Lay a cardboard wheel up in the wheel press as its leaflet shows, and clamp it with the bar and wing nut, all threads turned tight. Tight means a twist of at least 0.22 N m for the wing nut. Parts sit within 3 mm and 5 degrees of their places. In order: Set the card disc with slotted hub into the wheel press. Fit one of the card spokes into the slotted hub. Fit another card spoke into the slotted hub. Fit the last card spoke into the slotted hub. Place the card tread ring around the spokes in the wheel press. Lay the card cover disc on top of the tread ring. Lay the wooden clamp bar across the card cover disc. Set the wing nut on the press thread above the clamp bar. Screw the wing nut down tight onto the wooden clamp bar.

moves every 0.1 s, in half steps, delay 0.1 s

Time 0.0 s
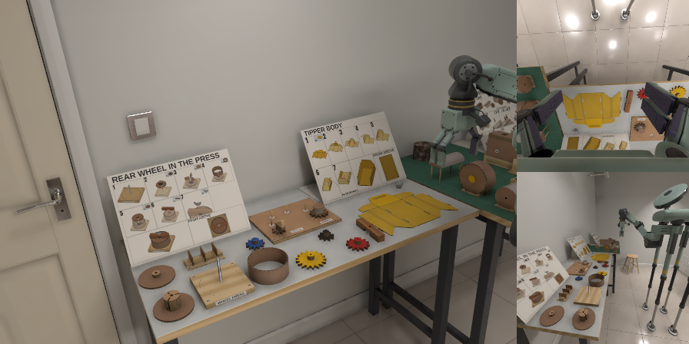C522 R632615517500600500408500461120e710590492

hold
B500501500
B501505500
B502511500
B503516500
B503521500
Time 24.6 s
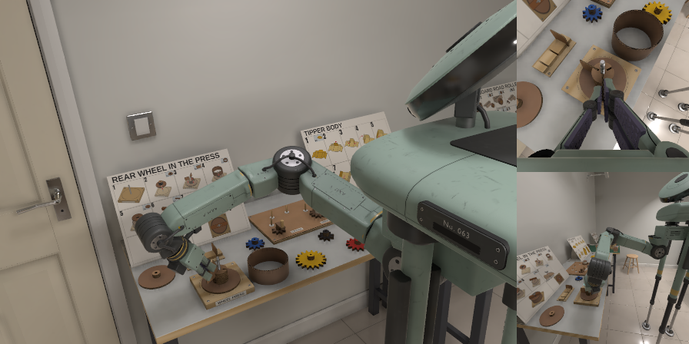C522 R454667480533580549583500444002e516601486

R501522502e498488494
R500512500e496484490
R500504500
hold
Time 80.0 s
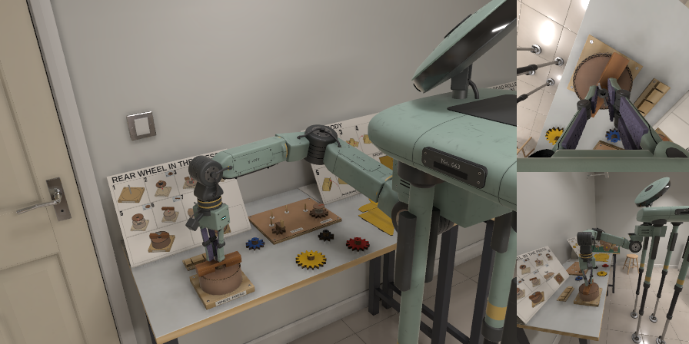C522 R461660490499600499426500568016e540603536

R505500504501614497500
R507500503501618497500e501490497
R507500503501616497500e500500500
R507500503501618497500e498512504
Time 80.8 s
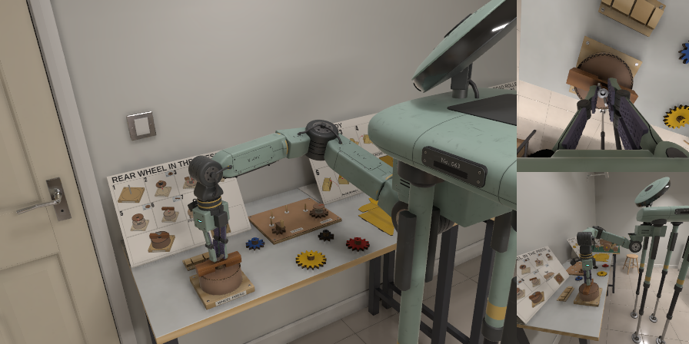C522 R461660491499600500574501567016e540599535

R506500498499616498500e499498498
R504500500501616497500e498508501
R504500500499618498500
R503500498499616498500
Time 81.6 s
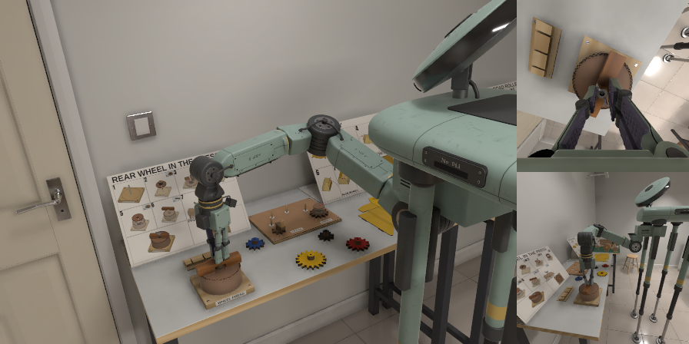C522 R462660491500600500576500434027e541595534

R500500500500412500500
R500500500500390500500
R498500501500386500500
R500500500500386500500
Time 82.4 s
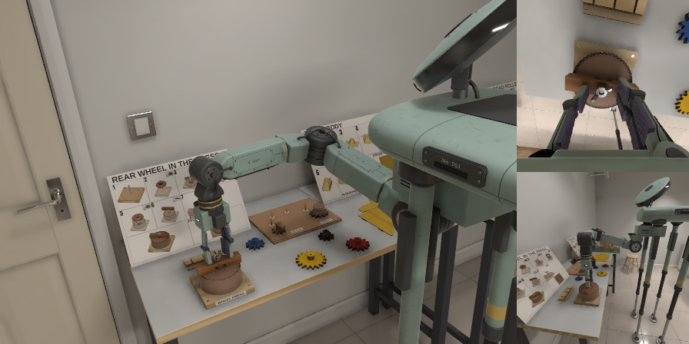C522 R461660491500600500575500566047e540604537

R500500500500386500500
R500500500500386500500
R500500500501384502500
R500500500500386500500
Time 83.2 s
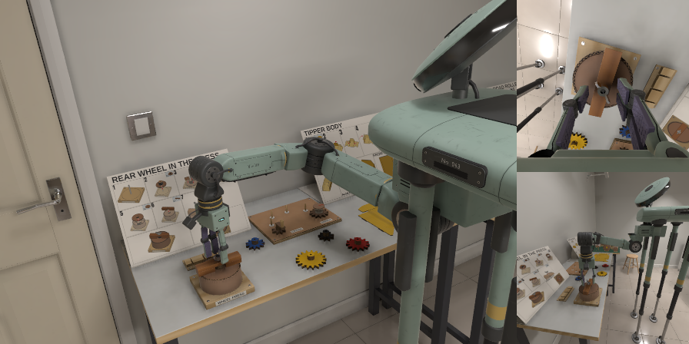C522 R462660491500600500427500568047e538612538

R500500500500386500500
R500500500500386500500
R500500500500384500500e499494498
R500500500500384500500
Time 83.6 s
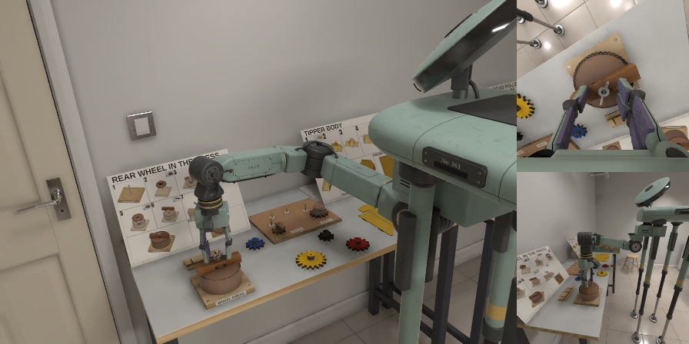C522 R461660491500600500402500483047e537614538

R500500500500386500500
R500502500500386500500
R500500500500384500500
R500500500500384500500e500500500
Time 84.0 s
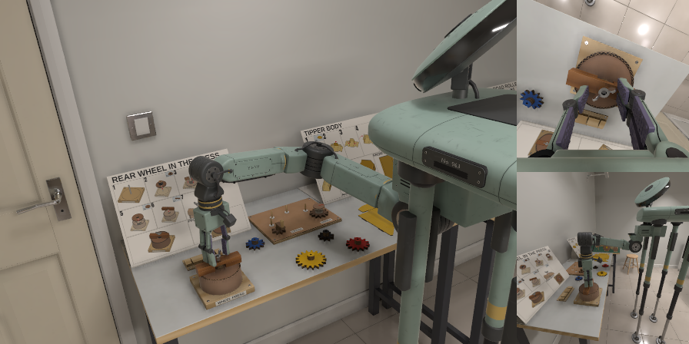C522 R461660491500600500446500416047e537616538

R500500500500384500500e504482500
R500500500500386500500
R500498500500392500462
R500500500500424500500
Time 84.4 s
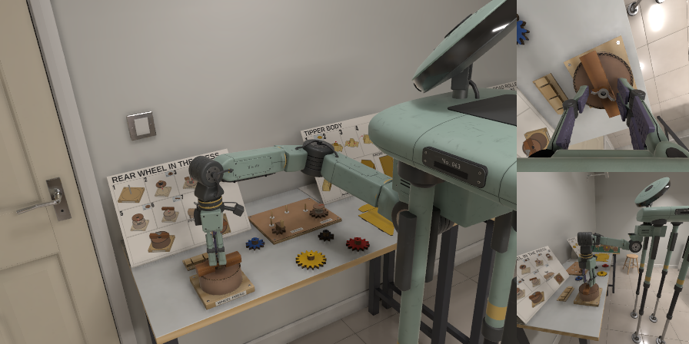C522 R462660491500600500516500401047e537614538

R500500500500464500500
R500500500500488500500
hold
hold
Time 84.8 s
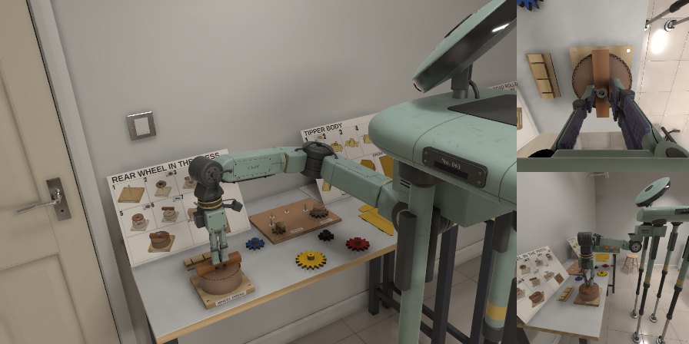C522 R461660491500600500541500409019e537615538

hold
R502500499500548500500
R502500499500594500500
R501500502500616500500
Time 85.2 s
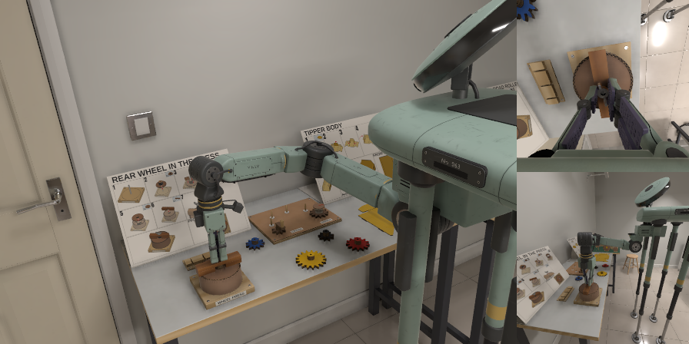C522 R461660491500600500520500402016e537615538

R501500502500616500500
R501500502500616500500
R501500502500618500500
R501500502500616500500
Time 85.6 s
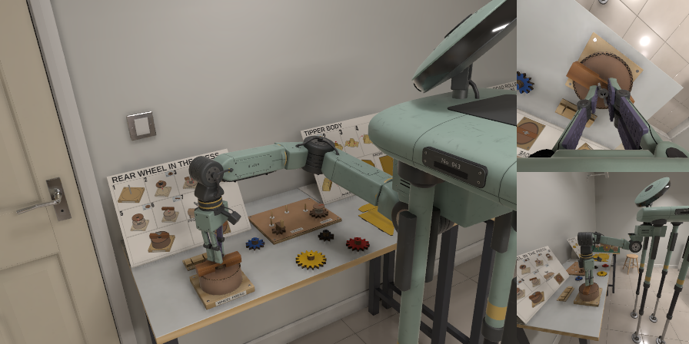C522 R461660490500600500434500425016e538610538

R501500502500620500500
R502500503499616498500
R502500503499618498500
R502500503502618499500
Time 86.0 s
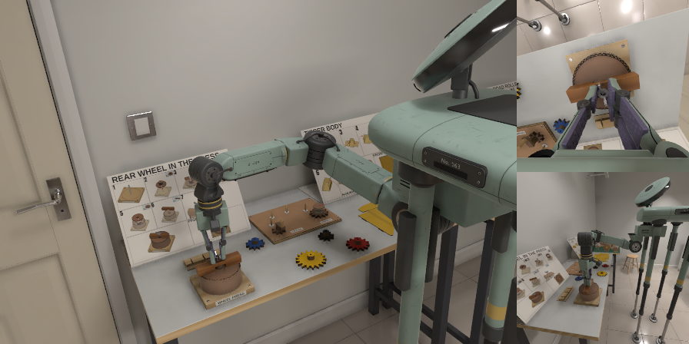C522 R461660490500600499401500489016e539607537

R502500503502618499500
R502500503502618499500
R505500504501616497500
R505500504501616497500
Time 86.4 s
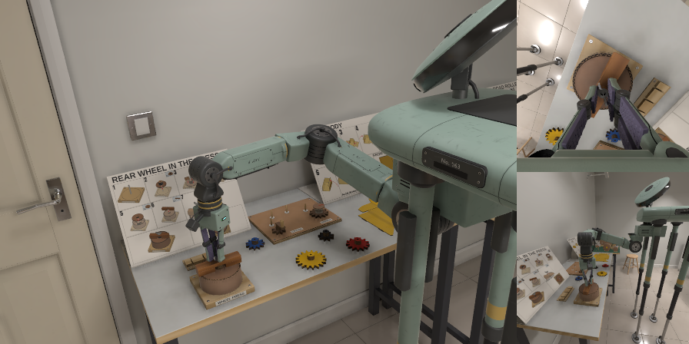C522 R461660490499600500426500567016e540602536

R505500504501616497500e503488498
R505500504501620497500e501502502
R507500503501618497500
R506500501501616497500e502496499
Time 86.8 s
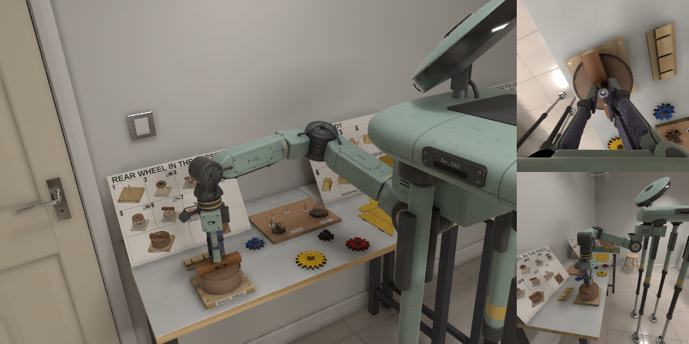C522 R461660491499600500501500600016e540600535

R506500501501616497500e501502502
R506500501501618497500
R506500501499614498500e499506503
R506500501499618498500e499508503
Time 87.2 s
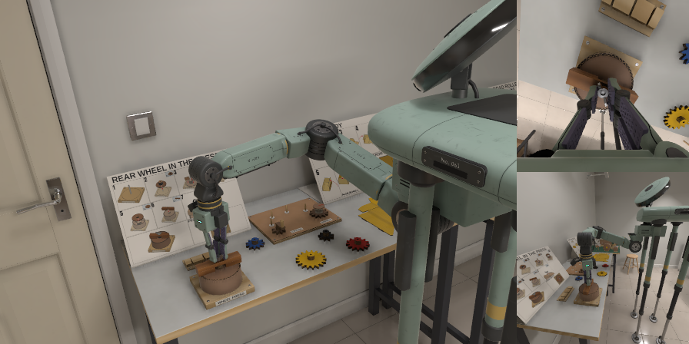C522 R461660491499600500581501559016e540599535

R504500500499618498500
R504500500499616498500e500502500
R504500500499618498500e498504501
R504500500499616498500
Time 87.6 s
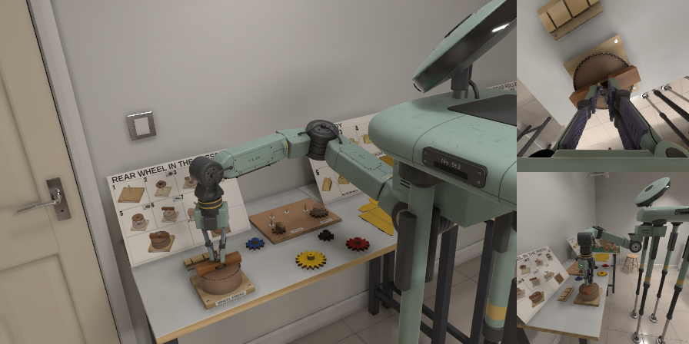C522 R461660491499600500599501490016e540599535

R503500498499610498510
R502500499501570497500
R502500499501520497531
R500500500500458500500
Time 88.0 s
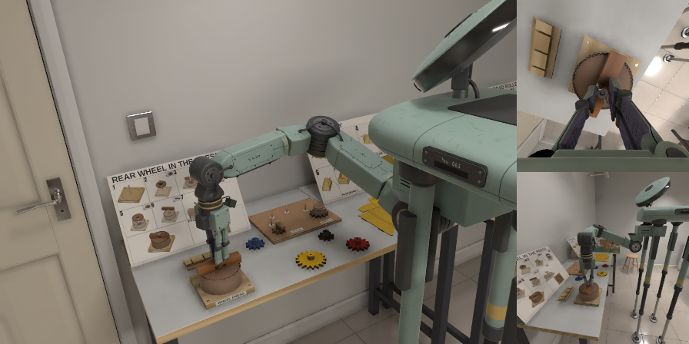C522 R461660491500600501575500434023e541596534

R500500500498412501500
R500502500500388500500
R500500500500386500500e494532509
R500500500500384500500
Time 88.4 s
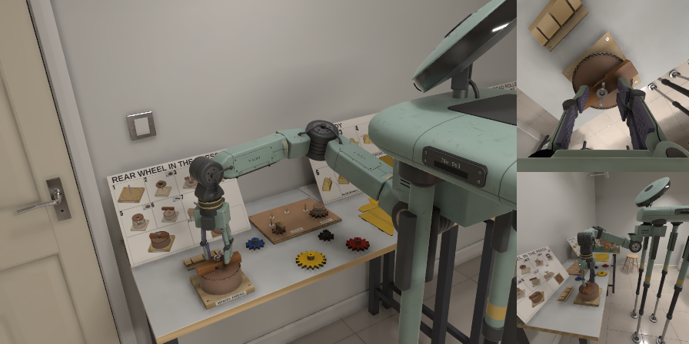C522 R462660491500600500600500499047e540601536

R500500500500382500500
R500500500500386500500
R500500500500386500500
R500500500500384500500
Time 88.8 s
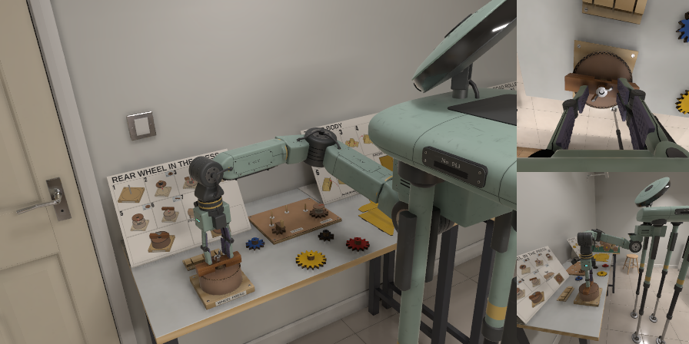C522 R462660491500600500575500566047e539605537

R500500500500386500500
R500500500500386500500
R500500500500384500500
R500500500500386500500
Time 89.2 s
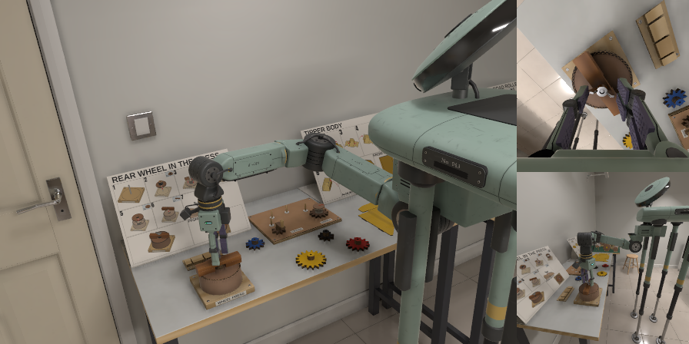C522 R461660491500600500502500600047e538609537

R500500500500386500500
R500500500500384500500e498526504
R500500500500384500500
R500502500500386500500
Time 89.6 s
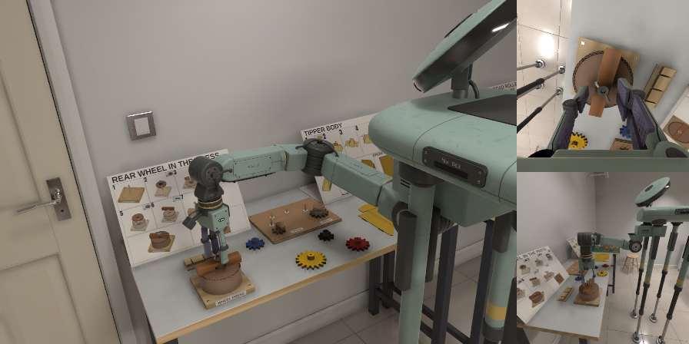C522 R462660491500600500421500561047e537614538

R500500500500384500500
R500500500500384500500
R500500500500386500500e504482500
R500500500500386500500
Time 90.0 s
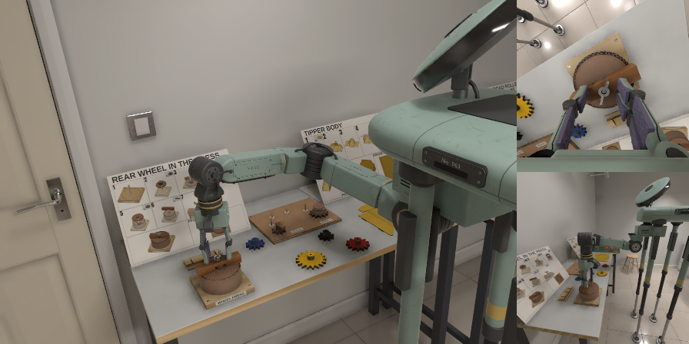C522 R461660491500600500402500483047e537615538

R500498500500386500500
R500502500500384500500
R500502500500382500500
R500500500500384500500e499494498
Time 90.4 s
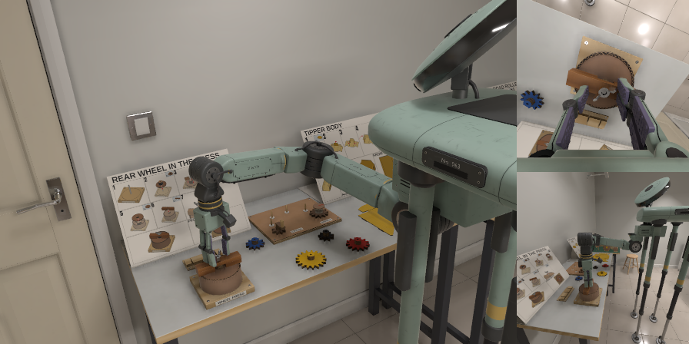C522 R462660491500600500438500421047e537615538

R500500500500388500500e506486501
R500500500500386500500
R500500500500390500462
R500500500500424500500
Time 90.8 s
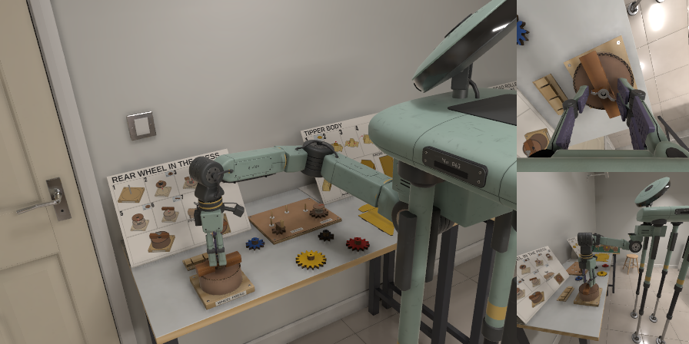C522 R462660491500600500515500401047e537614538

R500500500500462500500
hold
hold
hold
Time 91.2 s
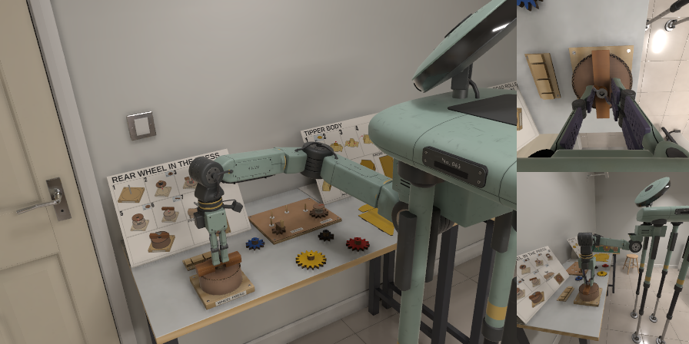C522 R462660490500600500541500409023e537615538

hold
hold
hold
R500498500500546500500
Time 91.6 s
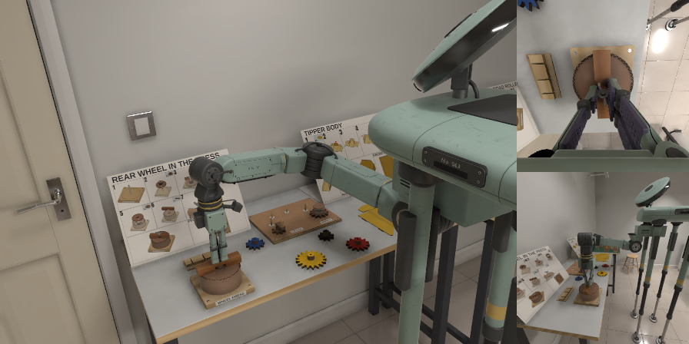C522 R461660491500600500540500408016e537615538

R500498500500594500500
R501500502500616500500
R501500502500616500500
R501500502500616500500
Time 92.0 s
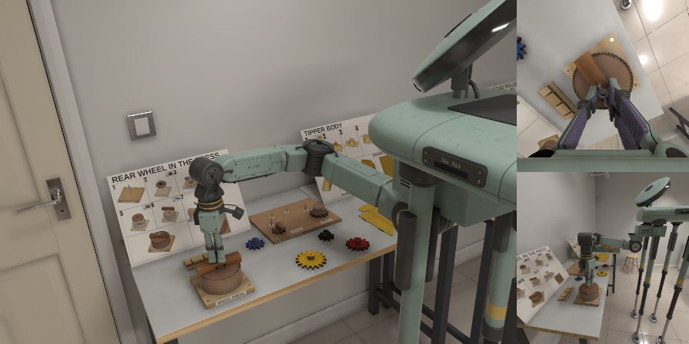C522 R461660491500600500478500402016e537613538

R501500502500616500500
R501500502500618500500
R501500502500616500500
R502500503500616500500
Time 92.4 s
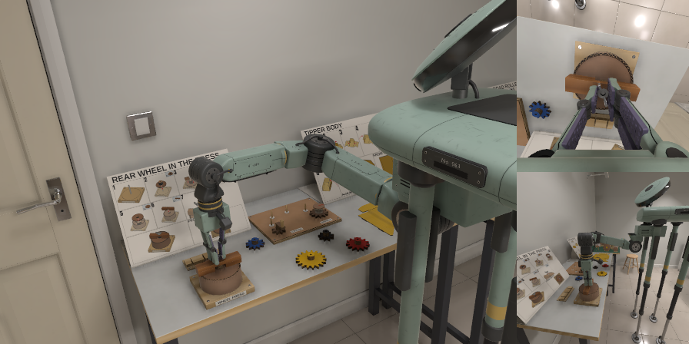C522 R461660490500600500413500450016e538610537

R502500503500618500500
R502500503500616500500
R502500503500616500500
R502500503499618498500
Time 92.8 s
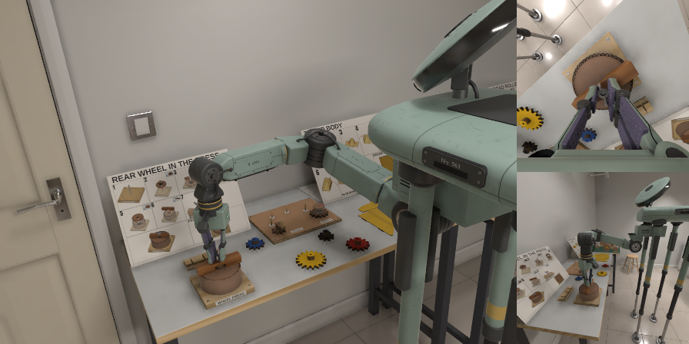C522 R461661490499600500405500531016e539606537

R505500504501616497500
R505500504501616497500
R505500504501618497500
R505500504501616497500e501494497
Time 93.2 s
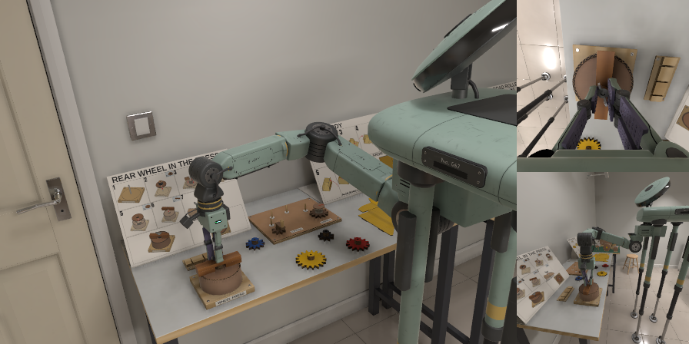C522 R461661491499600499470500595016e540599535

R506500501501616497500e500500500
R506500501501618497500e500498500
R506500501501616497500e498504501
R506500501501618497500
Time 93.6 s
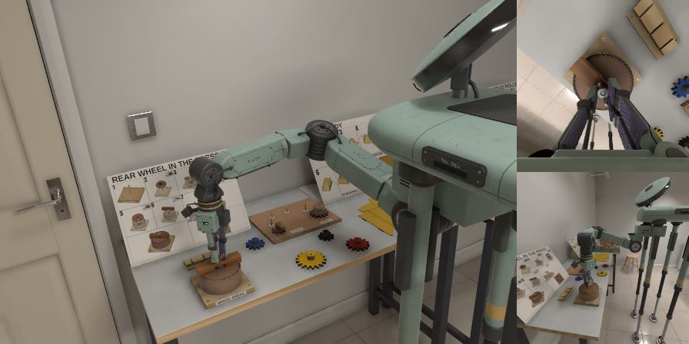C522 R461661491499600500550500587016e540599536

R506500501499618498500e501494497
R506500501499616498500e499506503
R504500500499616498500
R504500500499616498500e498504501
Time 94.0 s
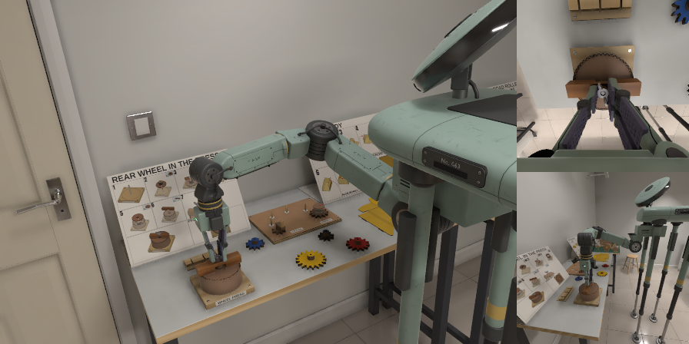C522 R461661491499600500598501521016e540599535

R504500500499618498500e498508501
R504500500499618498500
R504500500499608498510
R502500499499568498500
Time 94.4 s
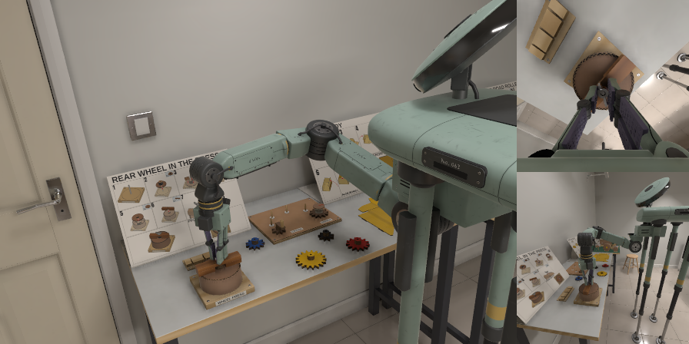C522 R461661491499600500587501450017e541599535

R500500500499520498529
R500500500500458500500
R502500499500412500500
R500500500500388500500e495532510
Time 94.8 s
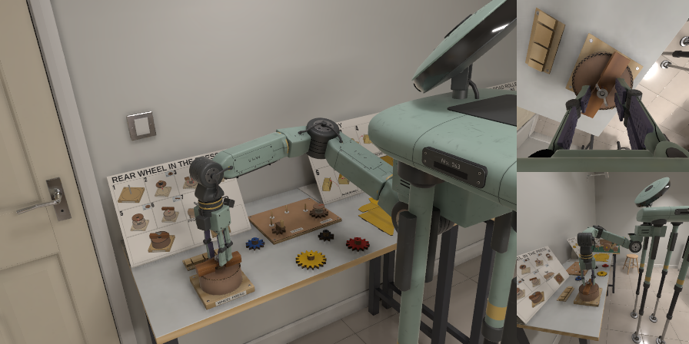C522 R462661491500600500592500460048e541599535

R498500501500386500500
R500500500500384500500
R502500499500384500500
R500500500500386500500
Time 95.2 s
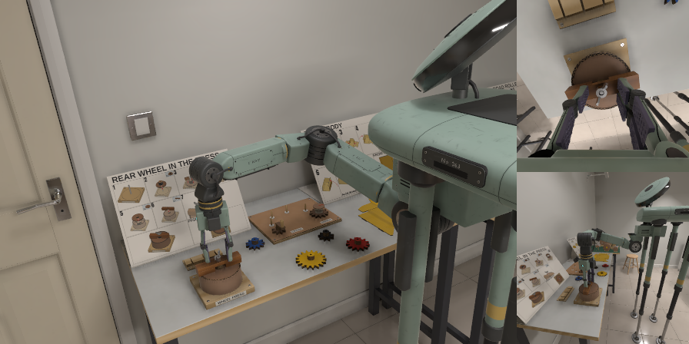C522 R462661491500600500595500530047e540603537

R500502500500384500500
R499500498501386502500
R499500498501386502500
R500500500500384500500
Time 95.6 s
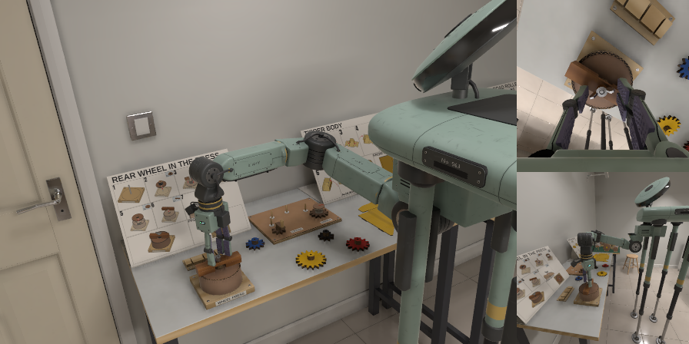C522 R462661491500600500533500594047e539608537

R500500500500384500500
R500500500500386500500e494524502
R500500500500386500500
R500500500500386500500
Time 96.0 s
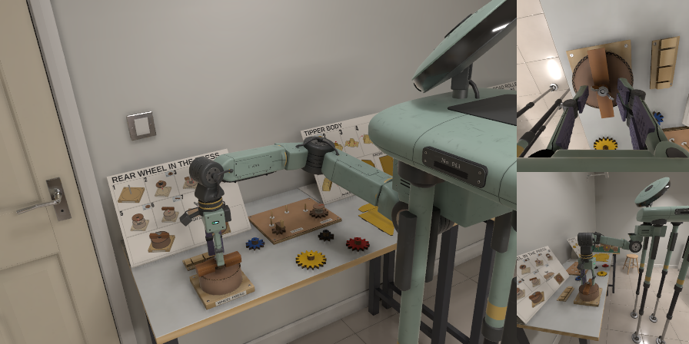C522 R462661491500600500462500592047e538612538

R500500500500384500500
R500500500500384500500
R500500500500386500500
R500500500500386500500e500498500
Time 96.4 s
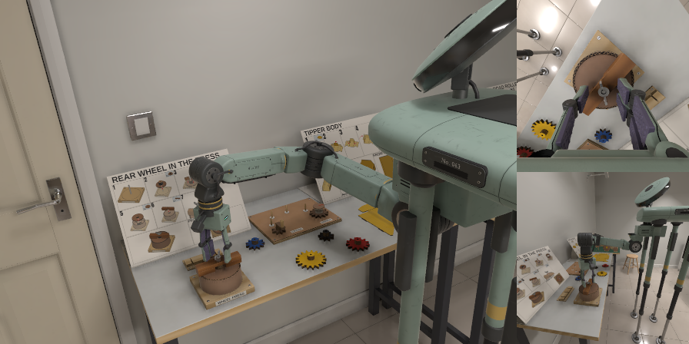C522 R462661491500600500403500524047e537615538

R500500500500386500500e502486499
R500500500500386500500
R501500502500384500500
R500500500500384500500
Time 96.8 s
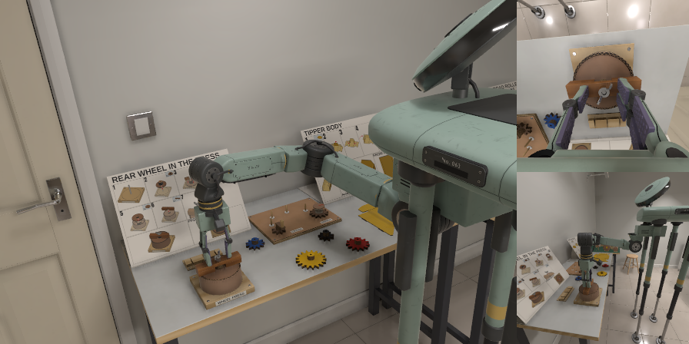C522 R462661491500600500411500454047e537614538

R500500500500386500500
R500500500500384500500e499496498
R500502500500384500500e504484500
R500500500500386500500
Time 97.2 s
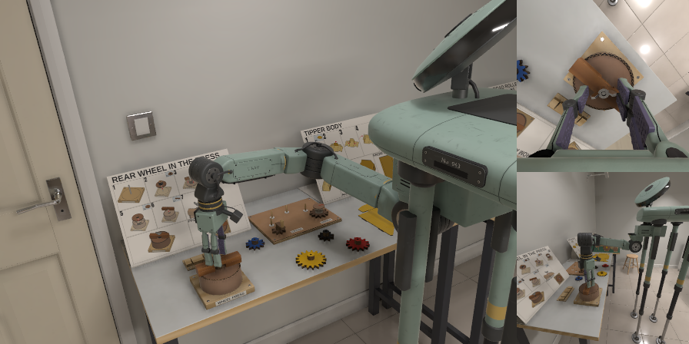C522 R462661491500600500474500403047e537615538

R500498500500392500462
R500500500500426500500
R500500500500464500500
R500500500500486500500
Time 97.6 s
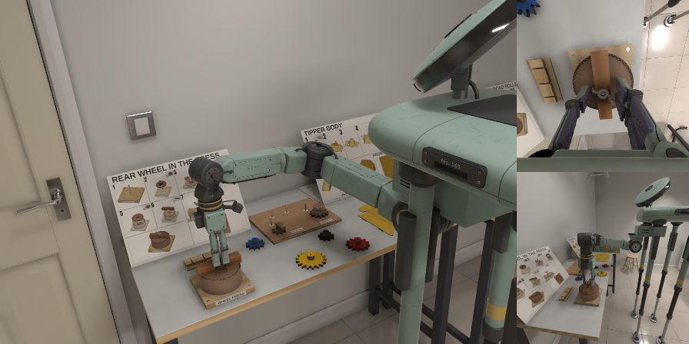C522 R462661491500600500537500407039e537615538

hold
hold
hold
hold
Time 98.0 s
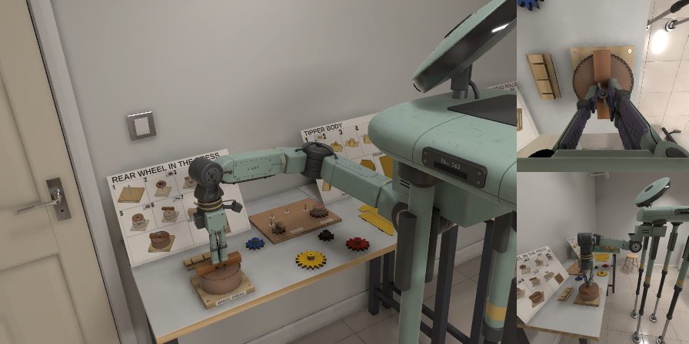C522 R461661491500600500541500409016e537615538

R500500500500502500500
R500500500500502500493
hold
hold
R500500500500544500500
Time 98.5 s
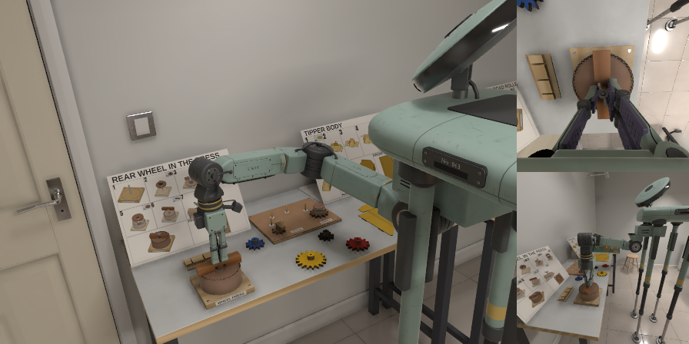C522 R461661491500600500540500408016e537615538

R500500500500586500500
R500500500500606500500
R501500502500610500500
R501500502500612500500
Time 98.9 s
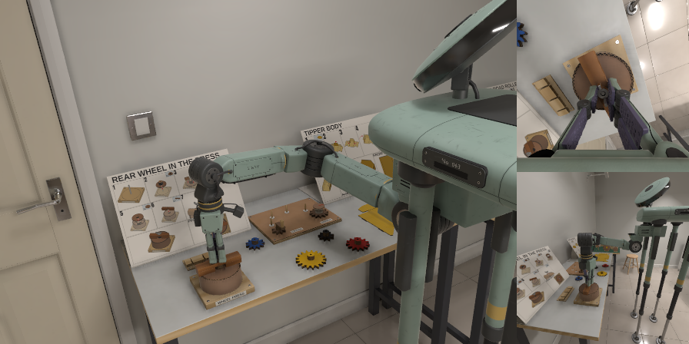C522 R461661491500600500493500400016e537614538

R501500502500608500500
R501500502500610500500
R501500502500608500500
R502500503500608500500
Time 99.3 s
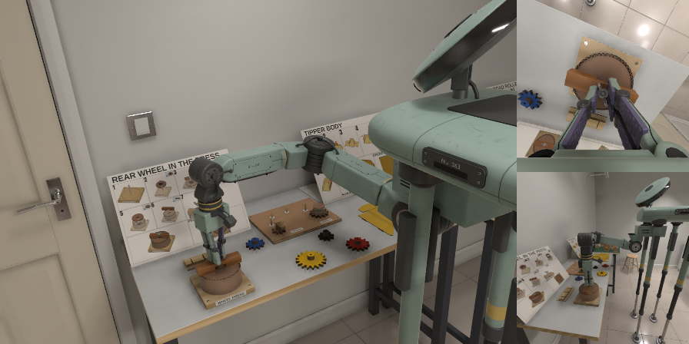C522 R461661490500600500424500435016e538610538

R502500503500608500500
R502500503502608499500
R502500503502608499500
R502500503502610499500
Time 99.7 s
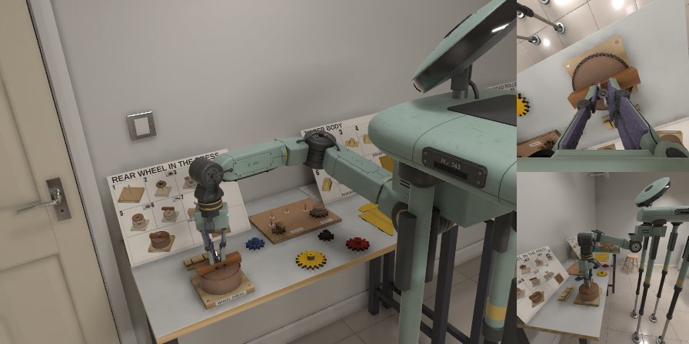C522 R461661490500600500400500507016e539606537

R503500505501608497500
R505500504499608498500
R505500504502608499500
R505500504501610497500
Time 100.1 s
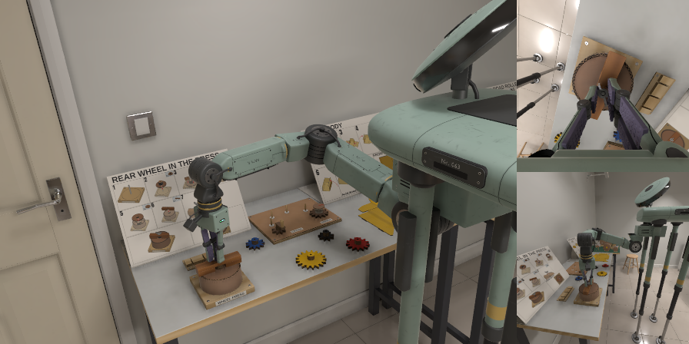C522 R461661490499600499434500575016e540602536

R505500504501604497500e501490497
R507500503501566497500
R506500501502528499500
hold
